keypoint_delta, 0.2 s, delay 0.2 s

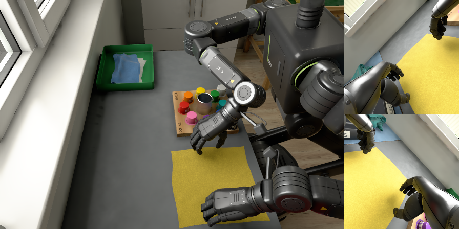R 123 651 447, 0 100 1, -95 0 -30, 50, tips 15 14 124, 21 79 125, 4 79 125, -13 80 122, -28 81 109. L 140 651 243, 0 100 0, 99 0 -12, 50, tips 15 -14 124, 21 -79 125, 4 -79 125, -12 -80 122, -28 -81 109. Base. Camera 687, 0 74 67, 100 0 0

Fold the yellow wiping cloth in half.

R498512500503500497502501498t500501500i500500500m500500500r500500500l500499500 L501512501503500500494500501t500499500i500500500m500500500r500501500l500500500 B500500500
